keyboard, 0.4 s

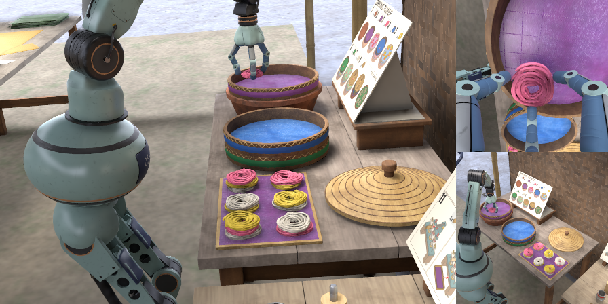R 31 524 1908, 0 100 0, 91 0 -42, 73, tips 0 -45 146, 38 22 146, -38 22 146. Base. Camera 690, -3 38 92, 100 8 0

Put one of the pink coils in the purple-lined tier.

> d1 f40 x15
